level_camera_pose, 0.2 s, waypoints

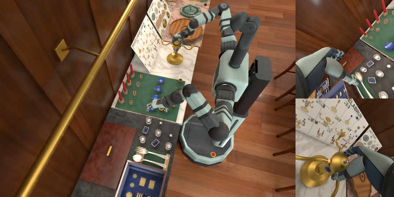R 218 1157 1330, 1 100 2, -68 -1 74, 69, tips 12 0 105, 20 81 105, 5 81 105, -9 36 46. L 35 989 591, 0 100 0, 96 0 -27, 81, tips 13 10 103, 18 -89 104, 3 -89 105, -11 -90 102. Base. Camera 1344, -2 83 56, 100 2 0
R555789582501600502432499574069t500500500i500500500m500500500r500500500 L509747398500600500596500473081t500500500i500500500m500500500r500500500 B500500500

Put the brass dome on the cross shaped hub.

R554788582501600502432499574079t500494499i500505500m500507500r500500502
